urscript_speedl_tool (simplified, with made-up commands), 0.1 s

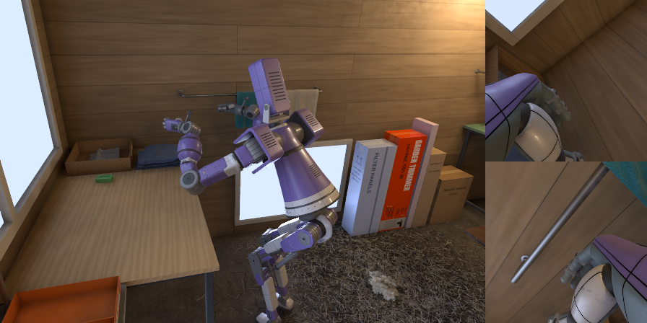R -132 516 1995, -99 6 -9, -9 6 99, 43, tips 15 18 124, 21 76 125, 4 76 125, -12 76 121. L -359 517 1724, -8 7 99, 99 -6 9, 44, tips 15 -17 124, 21 -76 125, 4 -76 126, -13 -76 122. Base. Camera 837, 1 40 92, 100 -2 0

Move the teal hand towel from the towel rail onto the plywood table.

right: speedl(in_tool([0.000, 0.000, 0.000, 0.00, 0.00, 0.00]), a=5)
right: rq_move(140)
right: set_thumb([0.000, 0.000, 0.000])
right: set_index([0.000, 0.000, 0.000])
right: set_middle([0.000, 0.000, 0.000])
right: set_ring([0.000, 0.000, 0.000])
left: speedl(in_tool([0.000, 0.000, 0.000, 0.00, 0.00, 0.00]), a=5)
left: rq_move(138)
left: set_thumb([0.000, 0.000, 0.000])
left: set_index([0.000, 0.000, 0.000])
left: set_middle([0.000, 0.000, 0.000])
left: set_ring([0.000, 0.000, 0.000])
set_base([-0.067, -0.052, -0.62])
